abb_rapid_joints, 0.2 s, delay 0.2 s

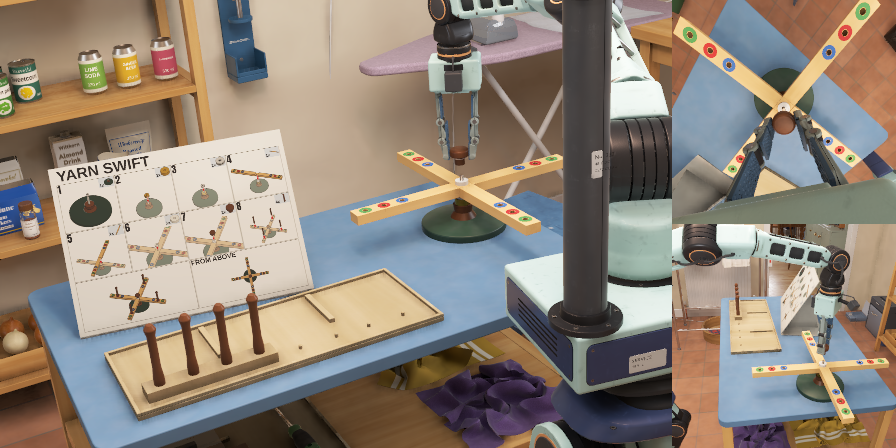R joints 19 65 49 52 -45 78 -136, 694 5 990, 1 -1 -100, -43 -90 0, 36. Torso joints 411. Camera -1073 648 1677, 89 -19 -40, -25 -96 -9
MoveAbsJ [18.8,64.8,48.9,52.4,-44.7,77.5,-135.6], vmax, fine, tool0;
g_MoveTo 35.8;
Set_torso [411.4];

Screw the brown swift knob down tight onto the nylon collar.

MoveAbsJ [18.5,66.4,48.3,51.5,-45.1,76.5,-136.1], vmax, fine, tool0;
g_MoveTo 26.1;
